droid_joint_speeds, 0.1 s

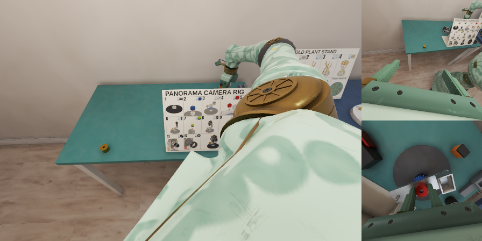R joints 51 83 -82 44 134 -74 157, 268 -751 109, 0 0 -100, -1 -100 0, 31. L joints 69 67 -41 92 -92 99 -79, 490 310 424, 23 -72 -65, -96 -29 -2, 110. Torso joints 402. Base. Head -54 50. Camera 90 -63 634, 37 -52 -77, -81 -58 0

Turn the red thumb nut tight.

[0.00, 0.00, 0.00, 0.00, 0.00, 0.00, 0.00, 1.00, 0.00, 0.00, 0.00, 0.00, 0.00, 0.00, 0.00, 0.00, 0.000, 0.000, 0.000, 0.00, 0.00, 0.00]
